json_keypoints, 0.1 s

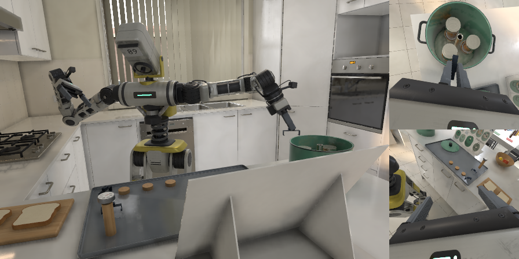R 260 -256 309, 33 76 -56, 91 -11 40, 110. L 246 662 199, -7 49 -87, 99 15 1, 13. Base. Camera 1267 540 430, -94 -24 -23, -24 97 -4
{"right": {"points": [220.0, -347.8, 375.6, 200.6, -249.4, 283.0, 319.1, -263.4, 334.6]}, "left": {"points": [254.6, 602.8, 303.1, 262.3, 664.6, 199.3, 229.9, 659.6, 199.1]}, "base": [0.0, 0.0, 0.000]}

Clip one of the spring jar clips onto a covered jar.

{"right": {"points": [219.9, -347.6, 375.3, 200.5, -249.3, 282.6, 319.0, -263.3, 334.2]}, "left": {"points": [242.1, 623.0, 305.1, 239.7, 683.9, 201.2, 220.2, 679.7, 201.1]}}
